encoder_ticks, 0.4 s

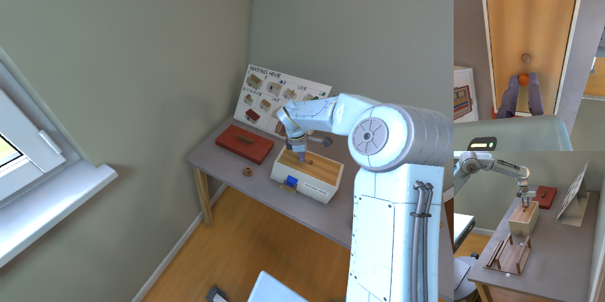R joints -23 41 17 86 -59 82 -73, 559 245 115, 11 -39 -91, -97 -26 0, 17. Torso joints 415. Base. Camera 8 228 641, 59 38 -72, 54 -84 0
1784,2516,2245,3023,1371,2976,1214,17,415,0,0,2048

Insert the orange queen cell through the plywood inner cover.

1782,2519,2244,3026,1372,2971,1221,28,415,0,0,2048
